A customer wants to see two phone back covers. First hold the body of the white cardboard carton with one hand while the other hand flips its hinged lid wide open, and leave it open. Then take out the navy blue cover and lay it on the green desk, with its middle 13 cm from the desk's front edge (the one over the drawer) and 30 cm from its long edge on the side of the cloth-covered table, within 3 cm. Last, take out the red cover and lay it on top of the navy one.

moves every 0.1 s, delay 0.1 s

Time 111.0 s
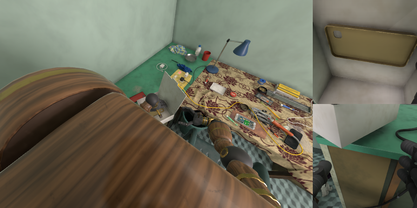C558 R549682336410522537536491593099t500441645i523557646m500557647r477557647e574612256 L497674347505596528411517458126t500583639i523415639m500415639r477415639e437637269

R505499499500501499500 L496498509500499500500i500480486m500480486r500480486
R510499500501501498500 L490497518500497500500i500479485m500479485r500479485
R514498501501502498500 L485496526500496500500m500478485r500478485
R519497503502502497500 L482495532500496500500i500478484m500478484r500478484
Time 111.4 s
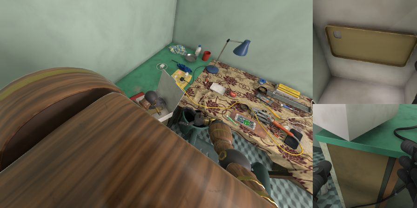C558 R552681336410523538536489592099t500441645i523557646m500557647r477557647e573615254 L494674352504596528412517456126t500582640i523415639m500415639r477415639e433636275

R521496504502502496500 L479494537500496499500t500526479i500477483m500477483r500477483
R524491507503502495500 L477494541500495499500m500477482r500476482
R526489508504502494500 L475493544500494500500t500528478i500476482m500476481r500476481
R529486510505503493500 L475492545500494500500r500475481
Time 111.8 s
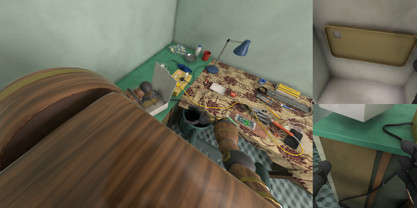C558 R562679338413527542538483591099t500441645i523557646m500557647r477557647e577614253 L485672369502596528416517449126t500580640i523414639m500414638r477414639e421629294

R530483512505503493500 L475492545500494500500t500530477i500475481m500475481r500475480
R529481512505503493500 L476493545501494500500i500475481m500475481r500475480
R528478513506503493500 L476493546501494500500t500532475i500476479m500476480r500475478
R527478513507503493500 L478492546500495500500t500535473i500478479m500477478r500478479
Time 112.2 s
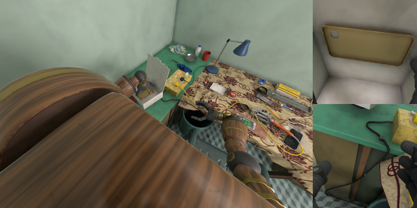C558 R575672343419533548540472587099t500441645i523557646m500557647r477557647e580614252 L474669389500596528421517441126t500576643i523411640m500411640r477411640e414619311

R526476514507502493500 L480492547500495500500t500537471i500480481m500481481r500476475
R525475513506502493500 L482492548501495500500t500538470i500477476m500476476r500480480
R524474513506503493500 L486492549501495500500t500539468i500480479m500480479r500476474
R523472512507503493500 L489492550501495500500t500539467i500481479m500481479r500482480
